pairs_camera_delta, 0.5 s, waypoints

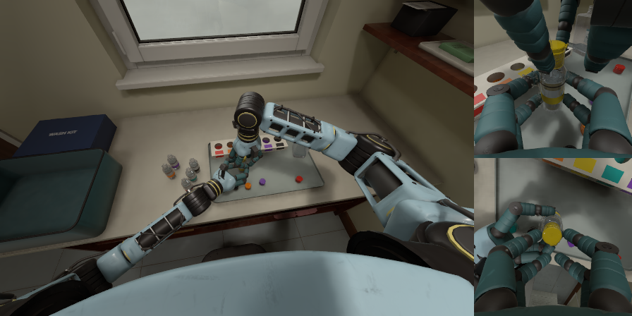R 31 11 562, 0 56 83, 90 -37 25, 27, tips 18 -22 131, 19 21 131, -19 10 127, -19 -10 127. L 19 32 619, 64 -46 61, 75 55 -38, 25, tips 18 20 130, 19 -21 131, -19 -21 130, -19 21 131. Base. Head -8 56. Camera 602, 0 -56 -83

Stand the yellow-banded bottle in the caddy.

R: position x=+11 y=-16 z=+10 rotation rx=-0.1 ry=-38.2 rz=-56.3 grip=+1 thumb thumb_x=+0 thumb_y=-1 thumb_z=+0 index index_x=+0 index_y=+0 index_z=+0 middle middle_x=+0 middle_y=+12 middle_z=+3 ring ring_x=+0 ring_y=-12 ring_z=+3 | L: position x=+0 y=+0 z=+0 grip=-15 thumb thumb_x=+0 thumb_y=-16 thumb_z=-6 index index_x=+0 index_y=+25 index_z=-11 middle middle_x=+0 middle_y=+25 middle_z=-10 ring ring_x=+0 ring_y=-25 ring_z=-10 | base forward=+0 left=+0 turn_left=+0.0
